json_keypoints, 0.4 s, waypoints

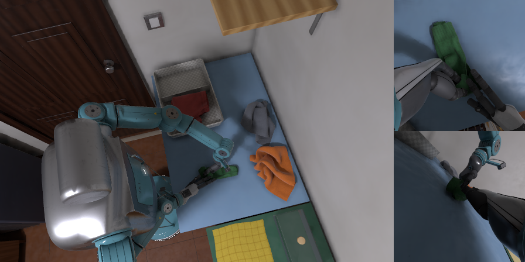R 333 -60 786, 41 7 -91, 90 16 41, 30, tips 56 104 74, 26 144 96, 4 153 102. L 399 -10 837, -84 -22 -50, -48 -12 87, 0, tips 14 -33 125, 22 -47 125, 6 -50 126. Base. Camera 358 -256 2044, 5 37 -93, 95 -32 -7
{"right": {"points": [284.4, -69.0, 894.7, 311.0, -64.4, 775.2, 355.7, -56.4, 795.9], "thumb": [55.7, 103.5, 74.5], "index": [26.3, 143.5, 96.3], "middle": [4.3, 153.2, 102.3]}, "left": {"points": [500.3, 15.4, 896.4, 394.5, -11.7, 845.6, 404.3, -9.3, 828.0], "thumb": [13.8, -33.2, 124.9], "index": [22.1, -47.4, 124.7], "middle": [6.1, -49.6, 125.8]}, "base": [0.0, 0.0, 0.000]}

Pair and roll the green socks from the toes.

{"right": {"points": [283.2, -64.4, 892.8, 310.0, -60.9, 773.3, 354.9, -54.9, 793.9], "thumb": [56.2, 103.3, 75.2], "index": [27.3, 143.5, 97.2], "middle": [4.4, 153.3, 102.1]}, "left": {"points": [500.1, 15.2, 896.3, 394.4, -11.8, 845.4, 404.1, -9.5, 828.0], "thumb": [17.9, -63.0, 112.8], "index": [18.3, -30.4, 116.1], "middle": [5.2, -39.8, 120.6]}, "base": [-0.1, 0.0, 0.000]}
